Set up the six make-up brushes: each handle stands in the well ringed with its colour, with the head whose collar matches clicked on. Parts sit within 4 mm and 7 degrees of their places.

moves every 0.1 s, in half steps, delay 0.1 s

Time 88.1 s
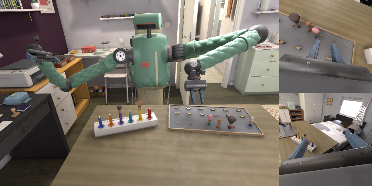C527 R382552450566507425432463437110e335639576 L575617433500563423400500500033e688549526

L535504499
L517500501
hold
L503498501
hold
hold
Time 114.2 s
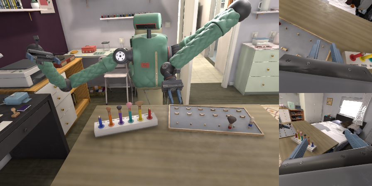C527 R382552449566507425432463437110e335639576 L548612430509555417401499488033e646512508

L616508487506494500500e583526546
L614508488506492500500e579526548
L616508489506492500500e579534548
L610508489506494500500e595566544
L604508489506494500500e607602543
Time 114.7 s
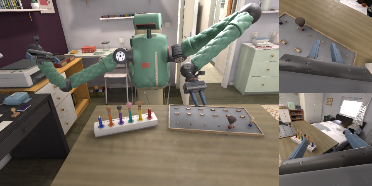C527 R382552449566507425432463437110e335639576 L579615427514560421402500482033e672522524

L594510490504494501500e594612536
L581506490503496501500e577600536
L555502494502498499500e549576522
L537502496502498499500e531560511
L518500498e513534500
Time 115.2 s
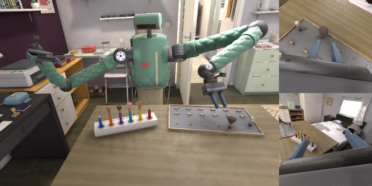C527 R382552450566507425432463437110e335639576 L600618424517563425402500479033e691546533

hold
hold
hold
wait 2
L501500502
hold
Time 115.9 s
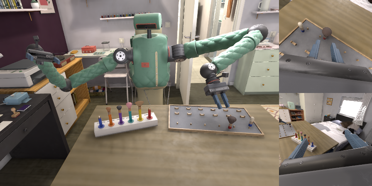C527 R382552449566507425432463437110e335639576 L601618424517563425402500478033e692548534

hold
hold
L503508495e499520485
L506520485e501542478
L508534474e501558472
L510542465e498554469
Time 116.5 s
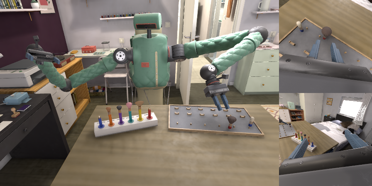C527 R382552450566507425432463437110e335639576 L601621421517563425402500478033e693556531

L510540465e490532470
L510534467e484516470
L509528470
L508522472
L508516479
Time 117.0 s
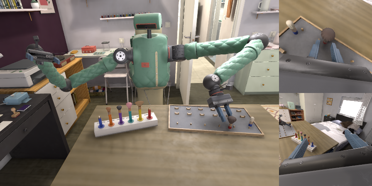C527 R382552449566507425432463437110e335639576 L603632411517563425402500478033e691561526

L505512484
L504504492
hold
hold
L503498501500500500467
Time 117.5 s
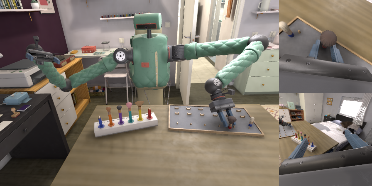C527 R382552450566507425432463437110e335639576 L604634409517563425402500478033e690562524

hold
hold
hold
hold
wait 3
L501480502
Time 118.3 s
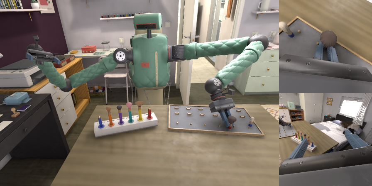C527 R382552449566507425432463437110e335639576 L604634408517564425402500478013e690562524

L497460503e492482496
L477442508500504500500e487470494
L453436511500508500500e483468487
L427440514500510500500e469464470
L409452518500510500500e458466455
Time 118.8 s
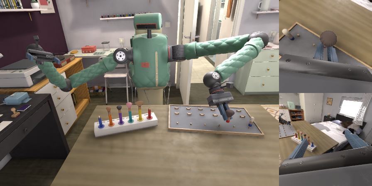C527 R382552450566507425432463437110e335639576 L594620410513564424401500483013e687554523

L398462521500510500500e449468447
L396470522501512502500e444468447
L396472522500512500500e442470446
L396474522500512500500e438470445
L391476521499512503500e432474442
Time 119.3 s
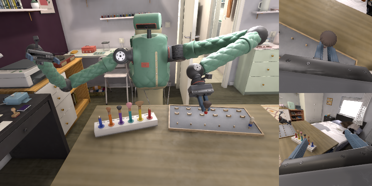C527 R382552449566507425432463437110e335639576 L568613415506564423400501492013e673545510

L393478521499512503500e431476445
L394478523500512500500e427476446
L396480522500512500500e424478447
L394480523500512500500e417480447
L394482523500512500500e418482449
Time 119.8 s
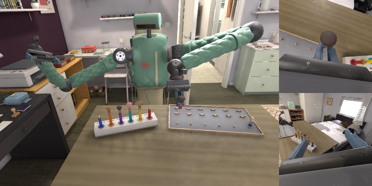C527 R382552449566507425432463437110e335639576 L538608420497563423400500503013e654537497

L396486522500512500500e417486452
L399490521501510502500e418488456
L414498520501510502500e426496461
L430502517498508501500e436502466
L455508511e455508473
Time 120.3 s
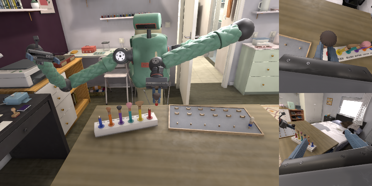C527 R382552449566507425432463437110e334639576 L510606426490564423401500513013e635534487

L475512506500502500500e468512479
L491506505
hold
hold
L503498501
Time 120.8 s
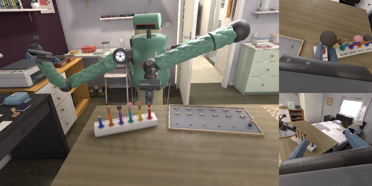C527 R382552450566507425432463437110e334639576 L506608427489564424401500514013e632534485

hold
L503506501
L503514501
L503518501
L501518502
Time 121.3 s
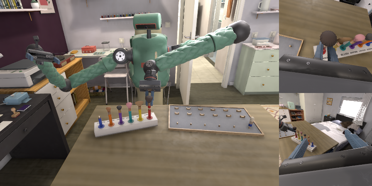C527 R382552449566507425432463437110e334639576 L506611426489564424401500514013e632536484

L503520501502500499500
L504524501506500498500e490512489
L506528500508500499500e491512490
L504532499508500499500
L504526499
